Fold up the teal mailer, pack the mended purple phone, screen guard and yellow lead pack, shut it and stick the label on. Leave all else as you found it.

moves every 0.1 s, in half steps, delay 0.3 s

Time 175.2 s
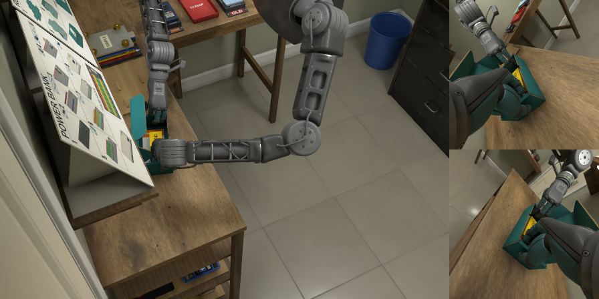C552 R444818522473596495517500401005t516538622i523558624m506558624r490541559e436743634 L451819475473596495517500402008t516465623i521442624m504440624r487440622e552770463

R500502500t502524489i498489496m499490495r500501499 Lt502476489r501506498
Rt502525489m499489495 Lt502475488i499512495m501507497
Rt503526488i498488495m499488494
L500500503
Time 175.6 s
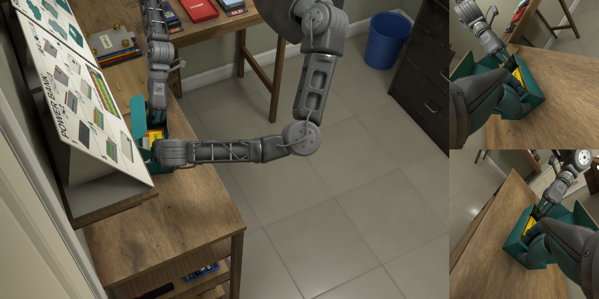C552 R443818522473596495517500401005t516538623i523557624m506557624r490542556e436743634 L451819475473596495517500401005t516462623i521443624m504442624r487441622e552770463

R500502500500494500500m499488495 L509500505500494500500
R500500503500488500500 L520498511500486500500
R500500506500482500500 L529498516500482500500
R500500506500480500500 L533498518500480500500
R497500503500478500500 L533498518501478501500
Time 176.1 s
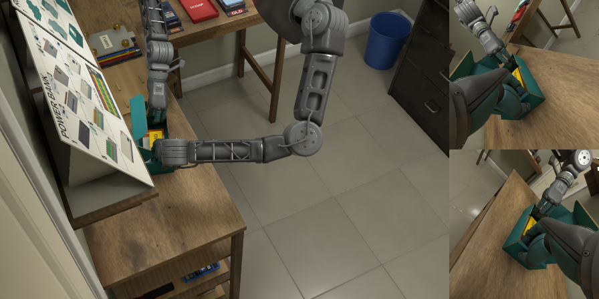C552 R443818522473596494520500402004t516538623i524557624m506557624r490543556e436742634 L452819475473596494520500402004t516462623i520443624m504442624r488442622e553770463

R499500501500478500500 L533498518501478501500
R499500501500482500500 L529498516500480500500
R501500501501486499500 L523498514500484500500
R500502500501490499500 L513498510501490501500t502477490i500511496
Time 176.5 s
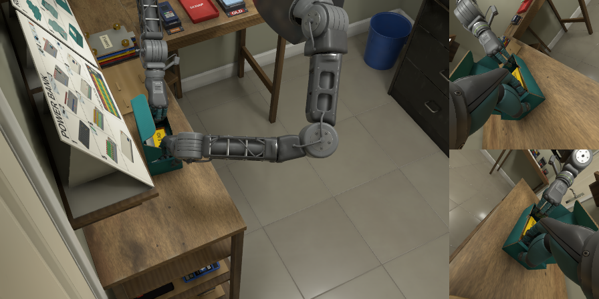C552 R443818524474596490535500406004t516537623i524556624m506557624r490543556e435738634 L459819478474596490534500406004t516462623i520443624m504443624r488442622e564771461

R501504499 Lt502483493i500508497m500505498r500504498
R501506499e500496494 Lt500494498i500503499m500502499r500501500
R501510499 Lt500501500i499499500m500499500r500499500
R501512499 Lt500502500i499497500m500497500r500497500
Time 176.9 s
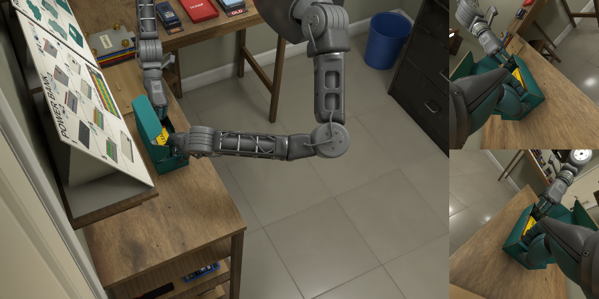C552 R443818524475596488543500410004t516537623i524556624m506556624r490543556e434736633 L463819481475596488543500410004t516462623i521443624m504443624r488443622e571769460

R503514500 Lt500499499i500499500m500499500r500499500
Lt500500499i500497500m500497500r500497500
Lt500506500i500494501m500494501r500491500
Lt499508501i500494501m500493501
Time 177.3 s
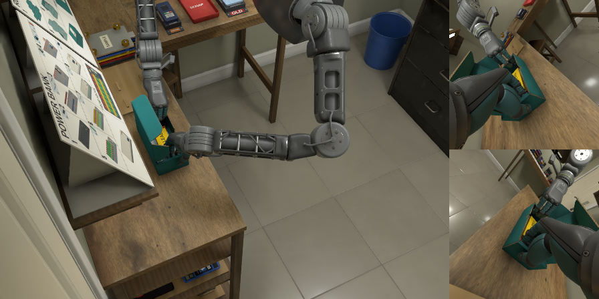C552 R443818524475596488543500410004t516537623i524556624m506556624r490543556e434735633 L463819481475596488543500410010t516466624i520441624m504441624r487441622e572769461

Lt499507501i501495501
Lt499503501
L504494499m500499500
L511470503i500499500
